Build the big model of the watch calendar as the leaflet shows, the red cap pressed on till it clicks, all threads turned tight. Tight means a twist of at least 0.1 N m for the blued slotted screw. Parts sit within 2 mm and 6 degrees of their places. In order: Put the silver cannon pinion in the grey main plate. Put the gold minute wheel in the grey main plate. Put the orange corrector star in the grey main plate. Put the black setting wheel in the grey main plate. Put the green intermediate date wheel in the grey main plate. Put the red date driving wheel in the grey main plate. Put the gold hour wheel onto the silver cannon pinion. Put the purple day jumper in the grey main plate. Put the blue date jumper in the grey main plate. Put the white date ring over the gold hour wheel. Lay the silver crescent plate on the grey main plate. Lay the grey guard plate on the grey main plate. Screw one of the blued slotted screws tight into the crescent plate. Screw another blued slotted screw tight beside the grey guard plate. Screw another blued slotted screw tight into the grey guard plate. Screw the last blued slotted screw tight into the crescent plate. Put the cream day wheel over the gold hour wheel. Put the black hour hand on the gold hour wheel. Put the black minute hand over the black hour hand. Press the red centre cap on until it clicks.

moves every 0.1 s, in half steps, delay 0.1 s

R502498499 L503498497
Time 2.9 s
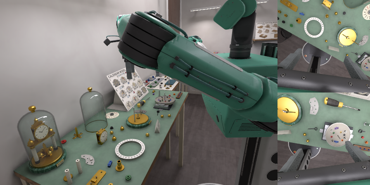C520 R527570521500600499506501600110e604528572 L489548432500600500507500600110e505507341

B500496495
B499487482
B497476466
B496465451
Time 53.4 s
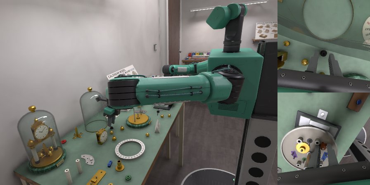C520 R551624544501599488600500509018e622586608 L449629464479597510542500591026e486547373

R500496500
R500484500 L504508499
R501466502 L507518498
R504448517502500500500 L505522497
R508440541504500501500 L502518499
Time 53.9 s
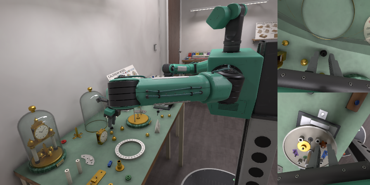C520 R551621545501599488600500509018e622585608 L450631464479597509542500591026e486548373

R513442571504500501500 L502512500
R516452593504500501500
R519464606506500501500 L502500499
R520476610506500500500 L500498498502500500474
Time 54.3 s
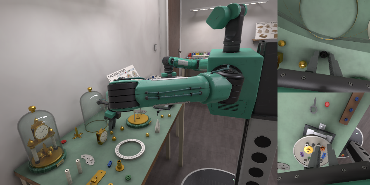C520 R553609559500600491600500510018e630577611 L450635464479597510542500591026e486550374

R520484610506500500500
R518488612508500500500
R520494612508500500500
R520502610506500500500
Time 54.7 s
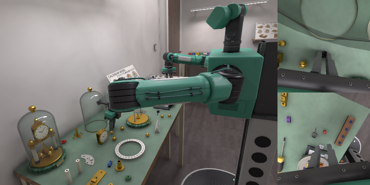C520 R557605586500600496600500510018e647570612 L450635464479597510542500591011e486550373

R518514601506500501500
R514522586506500501500 L502496499
R511530556 L505478497
R505530528504500501500 L511456499
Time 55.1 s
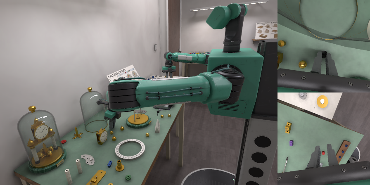C520 R560608605500600498600500510018e653568611 L450634464479597510542500591011e486550373

R504518507 L529440515
L550434539
R500498498 L565438563498496500500e492464549
L573446578498492500500e490462574
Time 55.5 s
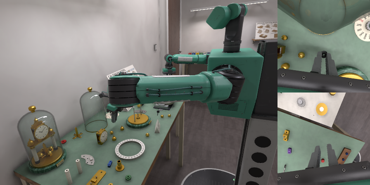C520 R561612609500600500600500510018e655568610 L456623468478597511542499591011e486545374

L578456585500490500500e491468586
L580464586500490500500
L582468586500488500500
L584472587500488500500
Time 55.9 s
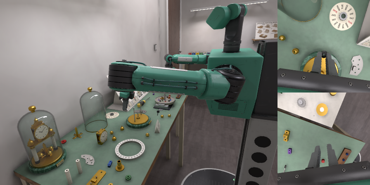C520 R561612610500600500600501510018e655568611 L472613487478597508535500594011e484537391

L584474587502488500500
L586476585502488499500e514480602
L586478585500490498500
L586480585500490500500
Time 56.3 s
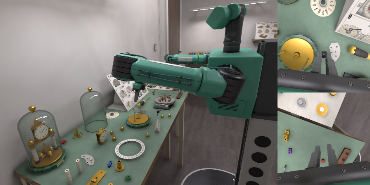C520 R561612609500600500600500510018e655568611 L491608506477597506526500597011e486533413

L588484584502488500500
L591486582502488500500
L592488578500488500500
L594490579502488500500
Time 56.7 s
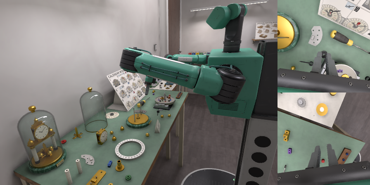C520 R561612609500600500600500510018e654568611 L510605525477597504518500598011e493531436

L594494577502488500500
L595498573500490500500
L593506564
L585520554502498500500
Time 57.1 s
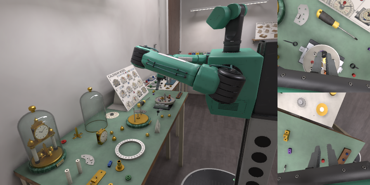C520 R561612609499600500600501510018e654568611 L533604544476597501508501600011e508532462

L558540533e539522551
L530558512e519528530
L511558499
L501546496
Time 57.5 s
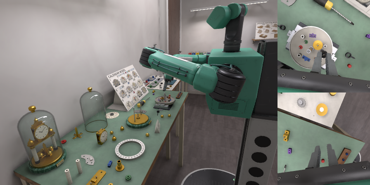C520 R561612610499600500600501510018e654568611 L544612550476597502508500600011e513536469

L501524496
hold
hold
hold
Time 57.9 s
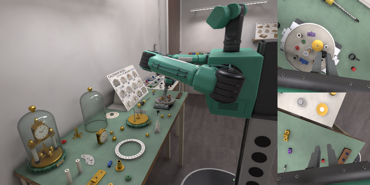C520 R561612609499600500600501510018e654568611 L544619550476597502508500600011e513539470

hold
hold
L499498496
R499498496
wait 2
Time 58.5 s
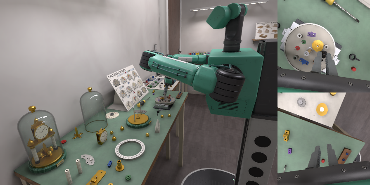C520 R561612609499600500600501510018e654568611 L544618550476597502508500600011e513539470

hold
L503500497
L505504495
L506506493
L501508494
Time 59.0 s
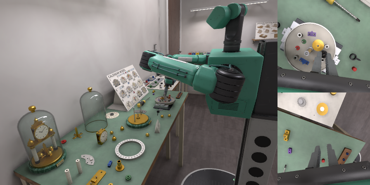C520 R561612609499600500600501510018e654568611 L544619550476597502508500600011e513539470

L497508497
L496508499
L499508498
L499510496
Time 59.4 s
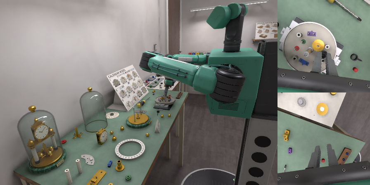C520 R561612609499600500600501510018e654568611 L544621550476597502508500600011e513540470

L501510496
L501510496
R501496496 L499510496
L499510496
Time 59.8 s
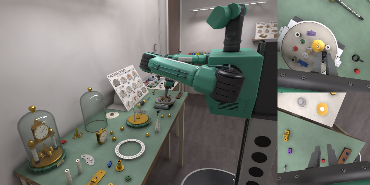C520 R561612609499600500600501510018e654568611 L544624550476597502508500600011e513542471

L499510496
hold
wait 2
L500498498500500500500
hold
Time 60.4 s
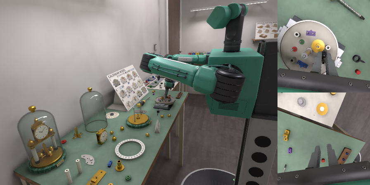C520 R561612609499600500600501510018e654568611 L544625550476597502508500600011e513542471

hold
hold
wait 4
L501498496500500500510
L501498496500500500507
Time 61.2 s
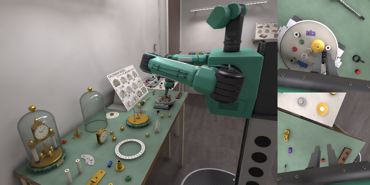C520 R561612609499600500600501510018e654568611 L544625550476597502508500600011e513542471

hold
hold
L502494499
L500478498
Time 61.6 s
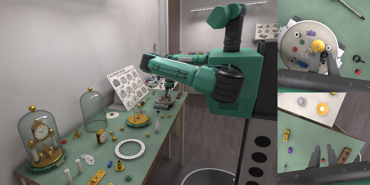C520 R561612609499600500600501510018e654568611 L544625549476597502508500600018e513542471

L499460498500500500516
L499440496
L500432494
L496442483
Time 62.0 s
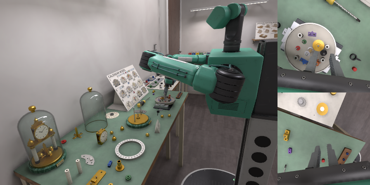C520 R561612609499600500600501510018e654568611 L544617549476597502508500600034e513538470

L488460464500498498500
L479476437500492498500
L469486410499484496500
L463492392499480496500
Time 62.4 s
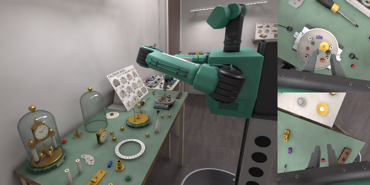C520 R561612609499600500600501510018e654568611 L541608542477597502505500600034e508532462

L459494383499480496500
L460498379499480496500
L460502379500478494500
L460504381500478494500e459494391
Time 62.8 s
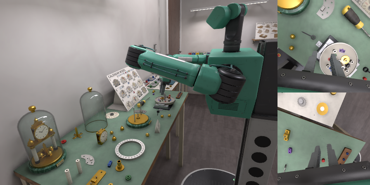C520 R561612609499600500600501510018e654568611 L533607518480598499491500600034e496529442

L460506381499478496500
L460506379501478496500
L460506379501478496500
L460508379499478496500e485508371
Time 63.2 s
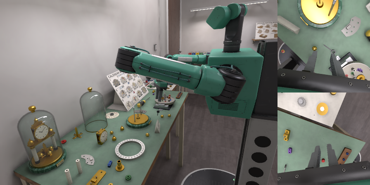C520 R561612609499600500600501510018e654568611 L522608490485599497473499596034e486529409

L460508381500478494500e496510367
L459510383501478494500e506514361
L460510381501478496500
L461510381501480496500
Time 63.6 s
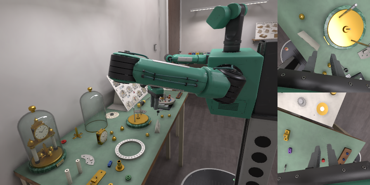C520 R561612609499600500600501510018e654568611 L513610464490599496457500590034e487532378

L461510381501480496500
L461512383501478496500e552530358
L459512383501478496500e565534364
L461514383501480496500e575538372
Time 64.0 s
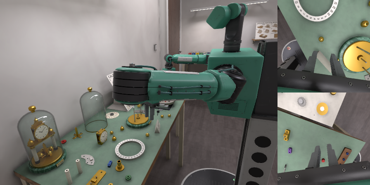C520 R561612609499600500600501510018e654568611 L505612442493600496445500584034e495537354

L461516383503480497500e585544381
L460514385502478499500e591546393
L459516383502478499500e595546406
L461518383501478496500
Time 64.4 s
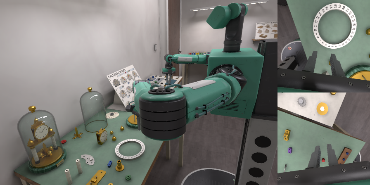C520 R561612609499600500600501510018e654568611 L497616417496600497433499574034e514547327

L460520385503480497500
L460522385502480499500
L462524388502480499500
L464528396500486498500
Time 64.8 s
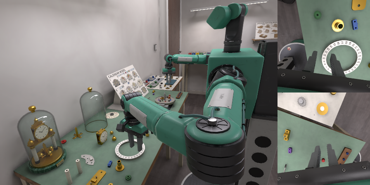C520 R561612609499600500600501510018e654568611 L488620392499600500422500562034e535558311

L469532408500492500500
L479534437
L490530465
L497516487
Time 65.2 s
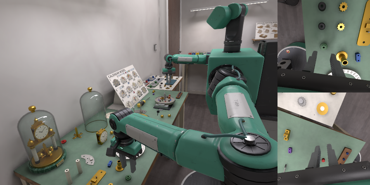C520 R561612609499600500600501510018e654568611 L481628372500600501417500556034e547562306

hold
L502498500
hold
hold
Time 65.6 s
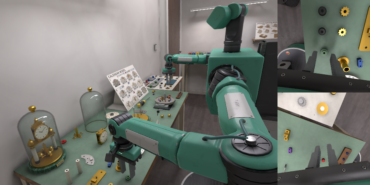C520 R561612609499600500600501510018e654568611 L481630371500600500418500557034e547562306

hold
L501500502
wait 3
L502506500
L502516500
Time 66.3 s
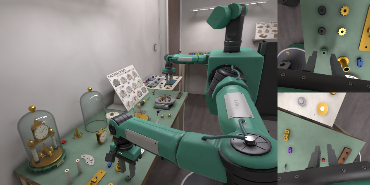C520 R561612609499600500600501510018e654568611 L481630371500600500418500557034e547562306

L500522500
L500524500
L502516499
L502506499
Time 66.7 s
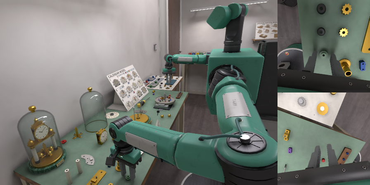C520 R561612609499600500600501510018e654568611 L481635371500600501418500557034e546562306

hold
hold
L502498499500500500466
hold
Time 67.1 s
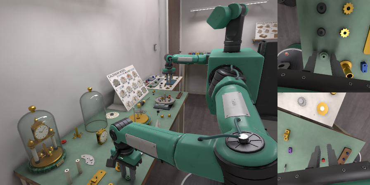C520 R561612609499600500600501510018e654568611 L481636371500600500418500557034e546561307

hold
L500500500
hold
hold
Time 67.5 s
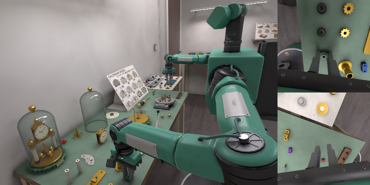C520 R561612609499600500600501510018e654568611 L481636371500600500418500557019e546561307

hold
L503478503
L506456510
L516440537
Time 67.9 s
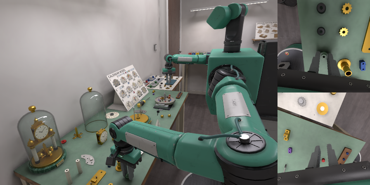C520 R561612609500600500600500510018e654568611 L481633372500600500418500557019e546562306

L524434568
L533440593
L539450607
L540460613e417464545
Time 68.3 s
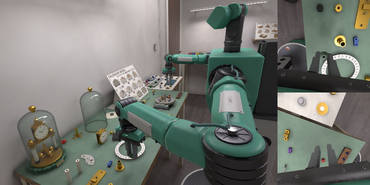C520 R561612609500600500600500510018e654568611 L486620388500600500418500557019e540559309

Re498496501 L541468615e407452557
L541472617e405446569
L541474617500500500500e404444581
L543478618
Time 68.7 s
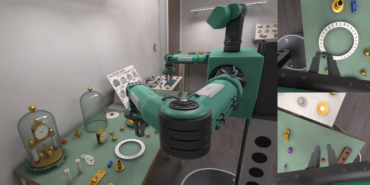C520 R561612609500600500600500510018e654568611 L495613413500600500418500557019e521550321

L542478620
L542480620
L542484620e424456625
L542484620e434460634
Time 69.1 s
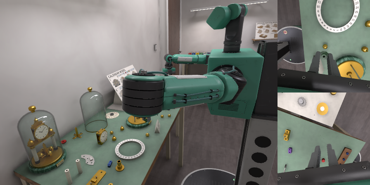C520 R561612609500600500600500510018e654568611 L504609439500600499418500557019e501539344

L540484619e447462639
L542488620e457472640
L540488619e469478641
L540490619e480484639
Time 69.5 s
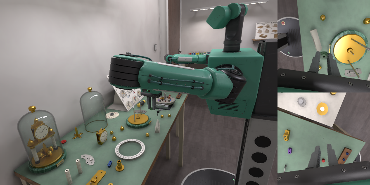C520 R561612609500600500600500510018e654568611 L513606465500600499418501557019e489531374

L540490619e491488638
L542492620e499492636
L540492619e508496632
L541494617e516502628
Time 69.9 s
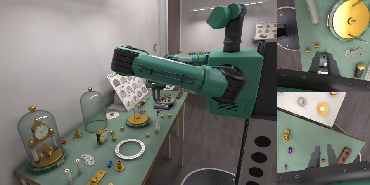C520 R561612609499600500600501510018e654568611 L522605491500600499418501557019e487527404

L541496617e523508623
L540500619e532510621
L539504617
L535512608
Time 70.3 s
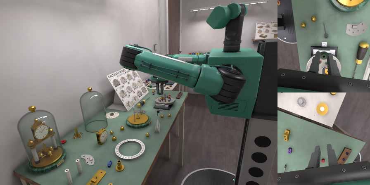C520 R561612609500600500600500510018e654568611 L533605520500600499418501557019e494528438

L530522594
L518544560
L506560526
L499558504
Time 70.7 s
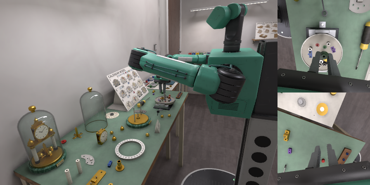C520 R561612609499600500600501510018e654568611 L537612534500600499418501557019e499533451

L499544498
L500524498
L500506498
hold
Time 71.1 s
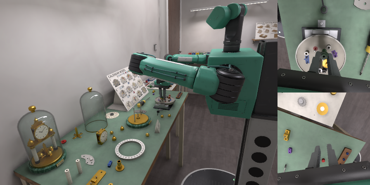C520 R561612609499600500600501510018e654568611 L537620535500600500418500557019e499539453

hold
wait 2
L499498496
hold
hold
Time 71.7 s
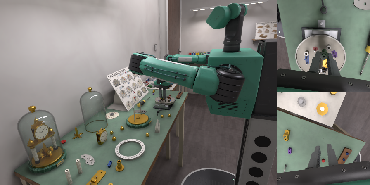C520 R561612609499600500600501510018e654568611 L537620535500600500418500557019e499539453

L501498496
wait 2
L500500498
L502502500
L502504500
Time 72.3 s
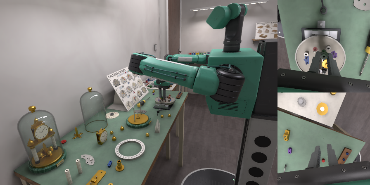C520 R561612609499600500600501510018e654568611 L537620535500600500418500557019e499539453

L500506498
L500508494
L499508496
L499512496
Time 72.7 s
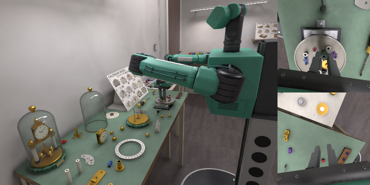C520 R561612609499600500600501510018e654568611 L537622535500600500418500557019e499540453

L501514496
L501510496
L501510496
L501510496
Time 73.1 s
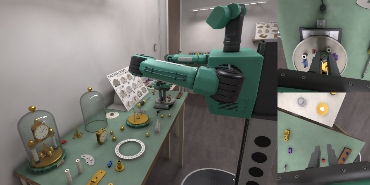C520 R561612609499600500600501510018e654568611 L537624535500600500418500557019e499541454

L501510496
L501506496
hold
hold
L500498498
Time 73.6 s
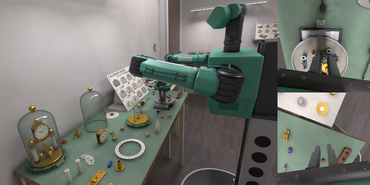C520 R561612609499600500600501510018e654568611 L537626535500600500418500557019e499542454

hold
hold
hold
L501498496500500500510
L500498498500500500507
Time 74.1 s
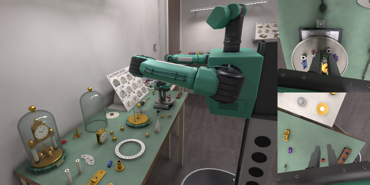C520 R561612609499600500600501510018e654568611 L537626535500600500418500557019e499542454

hold
hold
L503496497
L501484494
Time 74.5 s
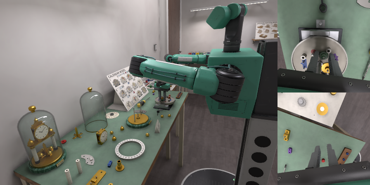C520 R561612609499600500600501510018e654568611 L537626535500600500418500557026e499542454

L505472489500500500516
L517468471
L531466450
L549446403495504497500
